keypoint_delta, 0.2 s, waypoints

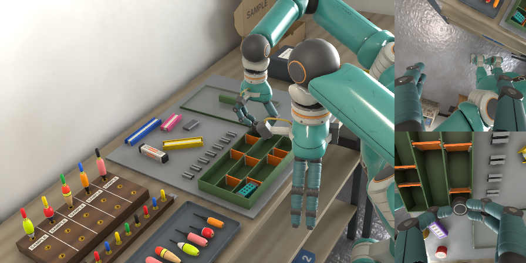R 93 778 1149, -1 100 0, -81 -1 59, 24, tips 0 -22 130, 12 18 130, -12 20 131. L 135 567 636, 0 100 0, 28 0 96, 126, tips 0 75 145, 12 -74 147, -12 -74 147. Base. Camera 1626, -5 56 83, 100 9 0

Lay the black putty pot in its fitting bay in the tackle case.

R498511500488500509512501491t500513492i500490495m500488494 L500500500 B500500500
